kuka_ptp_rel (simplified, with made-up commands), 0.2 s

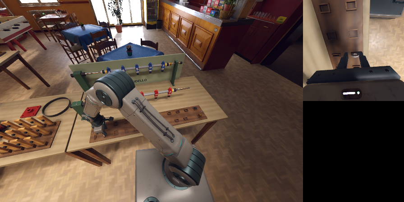R joints -51 45 10 99 -12 37 150, 339 450 68, 0 -1 -100, -99 -13 0, 34. Torso joints 537. Base. Camera 1 144 765, 65 -6 -76, -9 -100 0

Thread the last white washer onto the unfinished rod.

PTP_REL {A1 -1.36, A2 1.38, A3 0.03, A4 -1.79, A5 -0.21, A6 0.44, A7 1.34}
